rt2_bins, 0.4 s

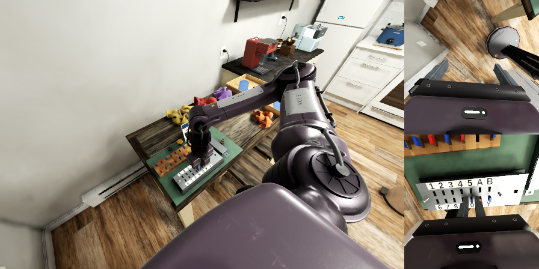R 369 -271 70, 0 0 -100, -2 -100 0, 14. L 469 275 366, 0 0 -100, -74 -67 0, 110. Base. Head -42 48. Camera 115 -53 664, 50 -45 -74, -67 -75 0

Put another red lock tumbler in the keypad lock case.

0 149 129 143 128 128 128 223 128 128 128 128 128 128 0 128 128 128 128 128
